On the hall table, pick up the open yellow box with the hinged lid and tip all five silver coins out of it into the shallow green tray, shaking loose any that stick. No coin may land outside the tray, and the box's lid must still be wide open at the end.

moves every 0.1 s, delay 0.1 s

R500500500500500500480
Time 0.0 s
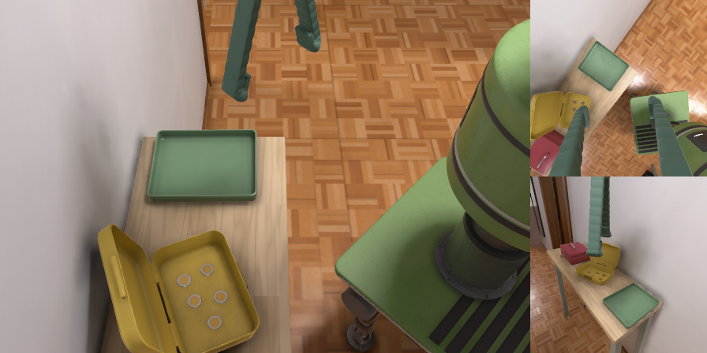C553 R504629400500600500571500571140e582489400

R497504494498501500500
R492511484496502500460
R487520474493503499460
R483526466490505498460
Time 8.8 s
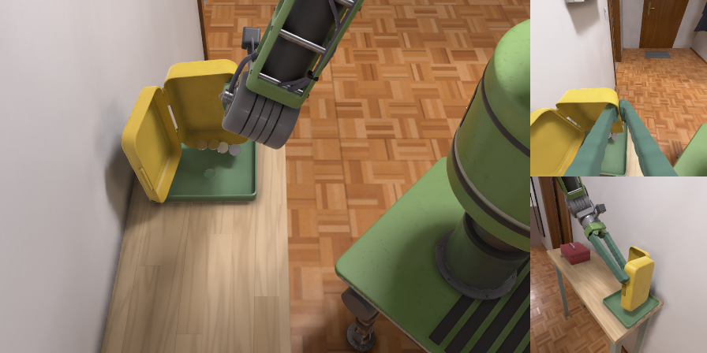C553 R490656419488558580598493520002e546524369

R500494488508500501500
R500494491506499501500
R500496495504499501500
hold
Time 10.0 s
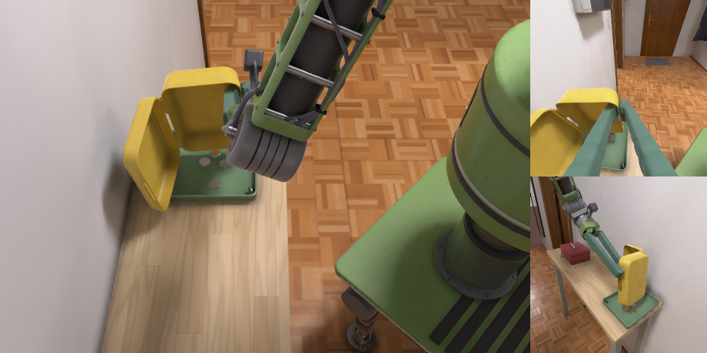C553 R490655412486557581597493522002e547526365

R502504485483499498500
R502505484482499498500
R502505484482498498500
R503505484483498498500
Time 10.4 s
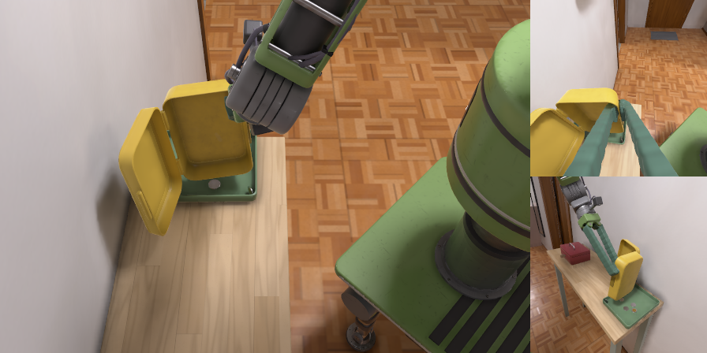C553 R491657406486576563596495527002e553515371

R501506484483499497500
R501508483483499497500
R500510483483499497500
R500511483482498497500
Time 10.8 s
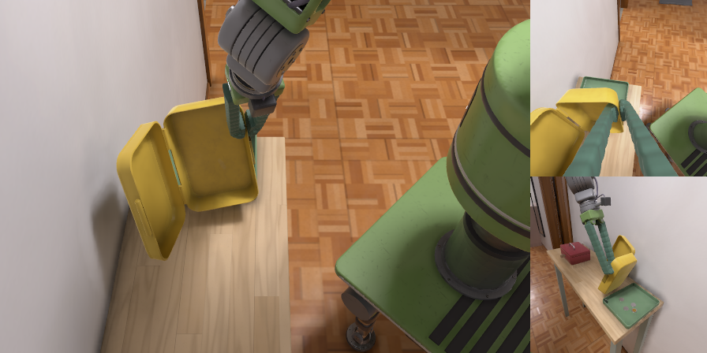C553 R492661397490592538595497530002e557508381

R499512482482498498500
R498512482482499498500
R499513481483499497500
R499514481483499497500
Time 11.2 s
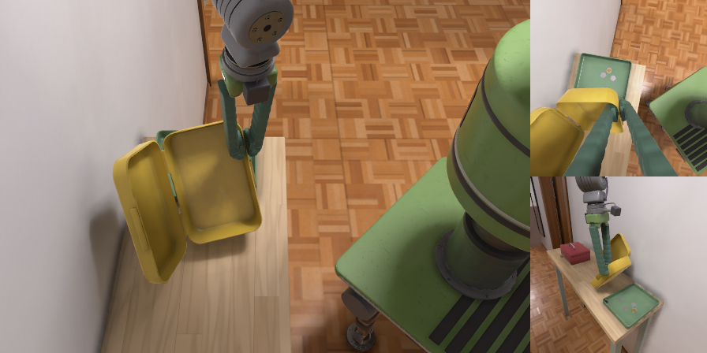C553 R491666390494599515594501533002e556508386

R498514481482499497500
R498514480482498497500
R498516479482498498500
R498518478482499498500
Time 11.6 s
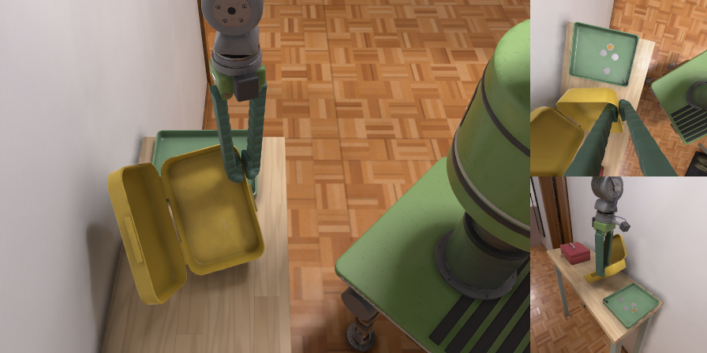C553 R490672382500599490593504535002e550512393

R498518478481498498500
R496519478481498498500
R496521477482498499500
R497521476482498499500
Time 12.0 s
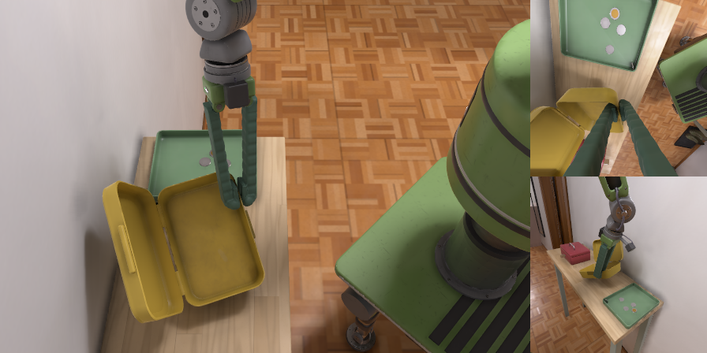C553 R489680372505593464593510536002e542523400

R497521476481498498500
R497522476482498497500
R498523478484498497500
R500522481487498497500
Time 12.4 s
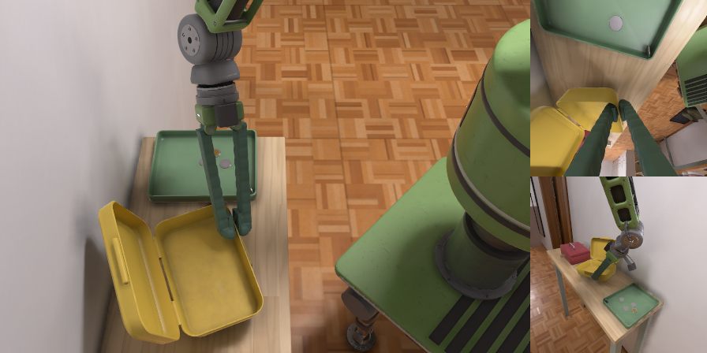C553 R487691361512579440592515537002e530545407

R501519488491499498500
R501517494495500500500
R501515497
R501512499
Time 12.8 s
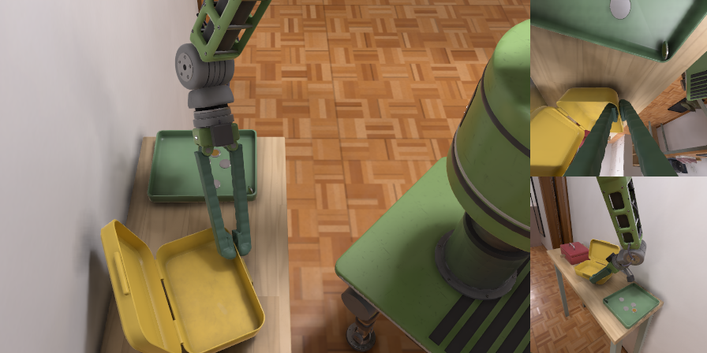C553 R487699358514573434592516537002e526555408

R501507500
R500502500
R500500500499500500500
hold
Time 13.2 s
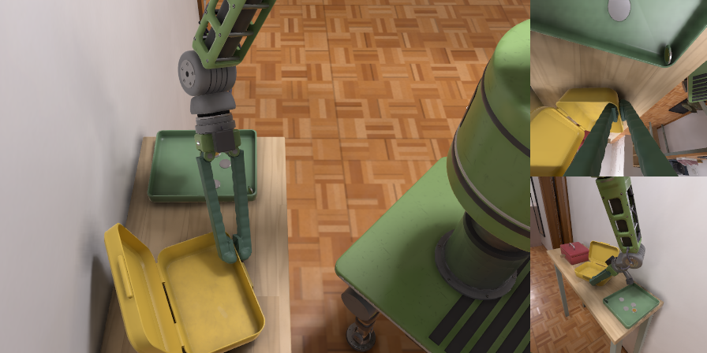C553 R487701357514574434592516537002e526558408

R500500500500500499540
R500501500500500499540
R500501500499500500540
R500501500499500500540
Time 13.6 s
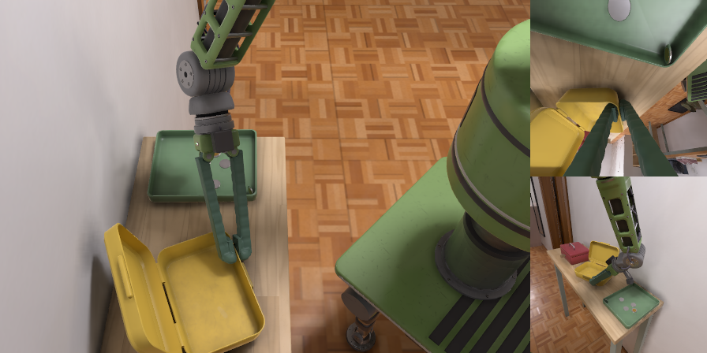C553 R487701357514574434592515537002e526558408

R500501500499500500540
R500500500499500500540
R500497500500500500537
R502489501
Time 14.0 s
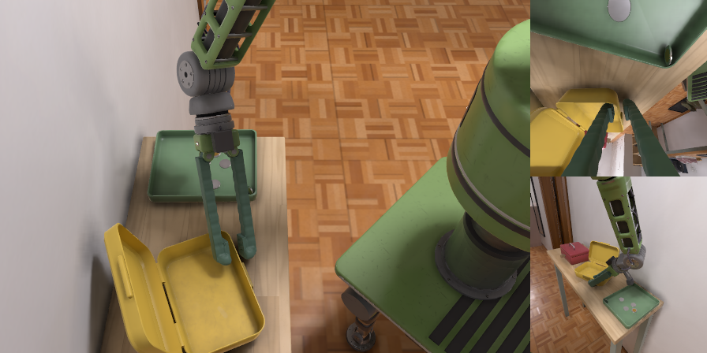C553 R487701357514573433592516537026e526559408

R503479502
R505468505
R508461508
R512457512
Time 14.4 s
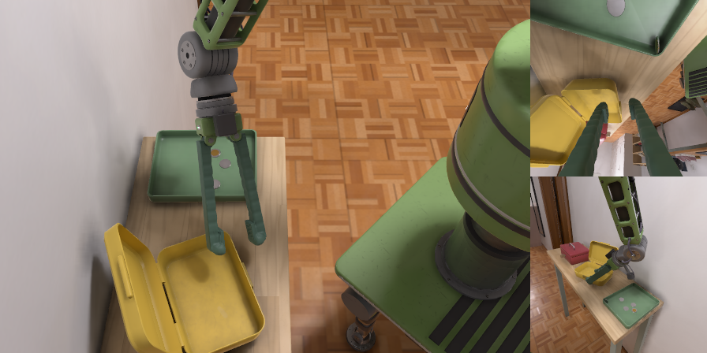C553 R489690359514573433592516536050e528550409

R514456515
R515460518
R515467518
R512476515
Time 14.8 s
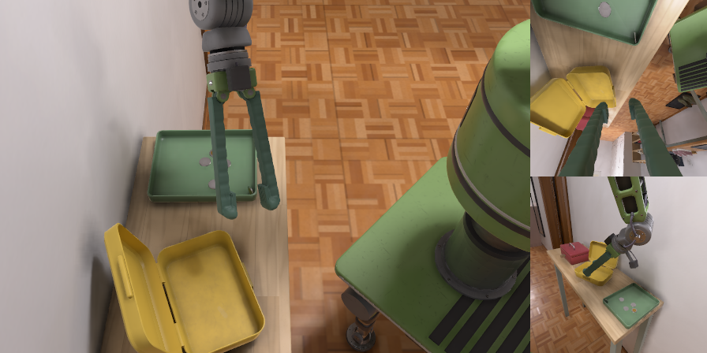C553 R495672366513574434592516536050e536533412

R508484510
R504493505
hold
hold
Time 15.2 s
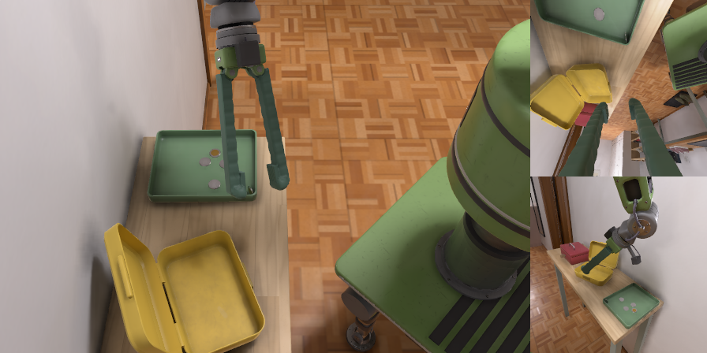C553 R498666370514573433592516537050e541526415

R500500500
hold
hold
hold
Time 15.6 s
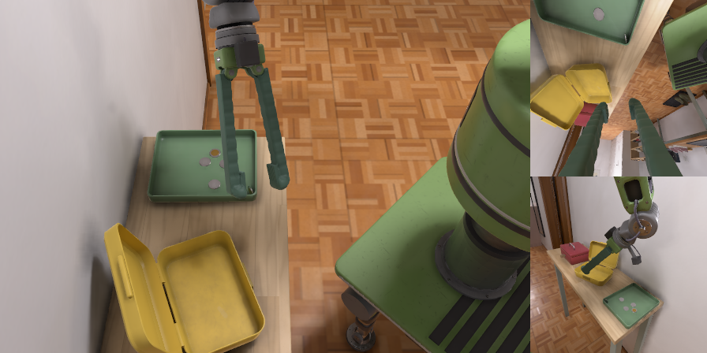C553 R498666370514573433592516537050e541526415

hold
hold
hold
hold
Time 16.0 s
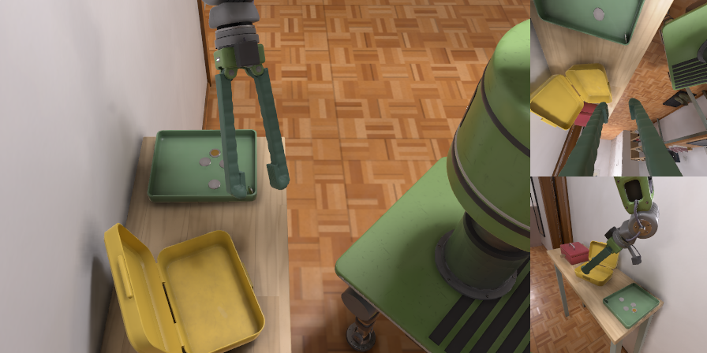C553 R498666370514573433592516537050e541526415

hold
hold
hold
hold
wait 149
done
